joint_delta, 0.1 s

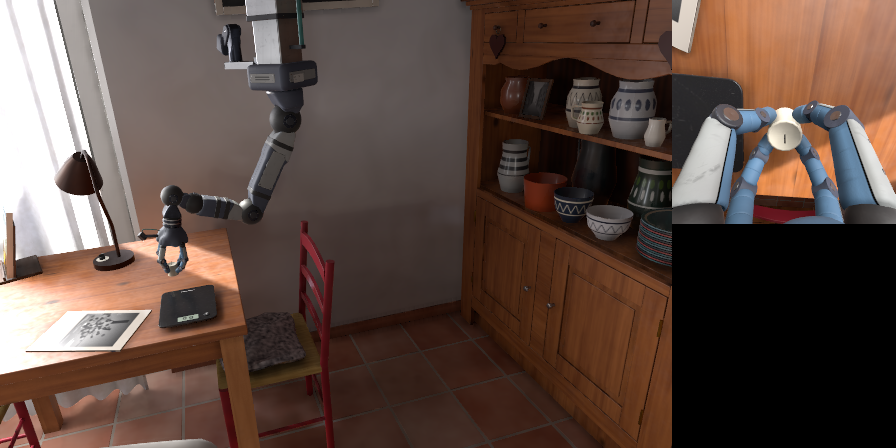R joints -58 22 98 -1 -110 138, 238 382 76, 10 14 -99, 21 -97 -12, 30, tips 0 -22 146, 23 0 146, 0 24 146, -23 0 146. Torso joints 412. Base. Camera -1111 1261 788, 55 -75 -37, -82 -57 -6

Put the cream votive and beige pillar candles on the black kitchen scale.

R436510485500505500486t500512495i481499491m500482492r519500491 B500500500
